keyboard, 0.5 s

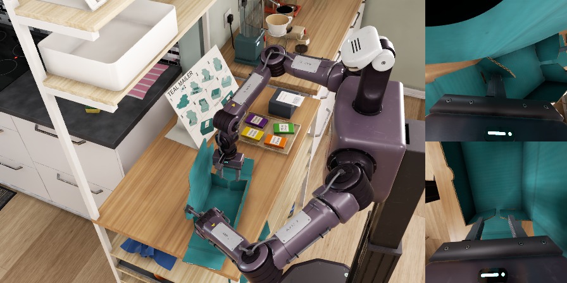R 5 1290 1124, 3 100 -1, -95 3 30, 55. L -78 1346 948, -7 81 58, 65 -40 64, 0. Base. Camera 1374, -3 70 72, 100 5 0

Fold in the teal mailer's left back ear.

R> z3 L> a14 w26 k4 q15
